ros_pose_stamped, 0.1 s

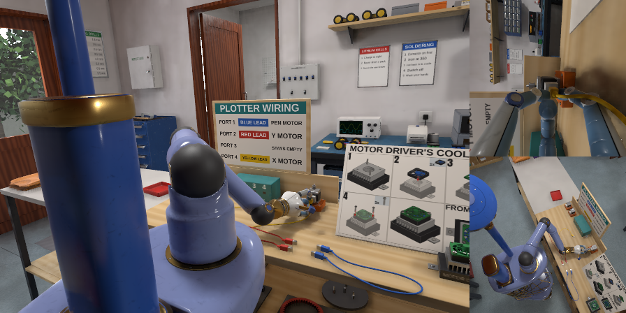R 628 -50 54, 95 -29 -12, 2 44 -90, 13, tips 0 -3 141, 12 16 144, 18 -10 95. Base. Camera -386 -362 485, 83 51 -24, 51 -86 -6
pose: {position: {x: 0.6280, y: -0.0497, z: 0.0541}, orientation: {x: -0.304, y: 0.684, z: -0.433, w: 0.503}}
gripper: {position: 0.0127}
thumb: {thumb_x: 0.0000, thumb_y: -0.0031, thumb_z: 0.1408}
index: {index_x: 0.0118, index_y: 0.0158, index_z: 0.1442}
middle: {middle_x: 0.0176, middle_y: -0.0099, middle_z: 0.0949}
base: {forward: 0.0000, left: 0.0000, turn_left: 0.000}

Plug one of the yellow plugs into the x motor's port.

pose: {position: {x: 0.6298, y: -0.0485, z: 0.0522}, orientation: {x: -0.307, y: 0.683, z: -0.430, w: 0.503}}
gripper: {position: 0.0091}
thumb: {thumb_x: 0.0000, thumb_y: 0.0127, thumb_z: 0.1289}
index: {index_x: -0.0017, index_y: -0.0044, index_z: 0.1331}
middle: {middle_x: 0.0175, middle_y: -0.0098, middle_z: 0.0949}
base: {forward: 0.0001, left: 0.0001, turn_left: 0.000}
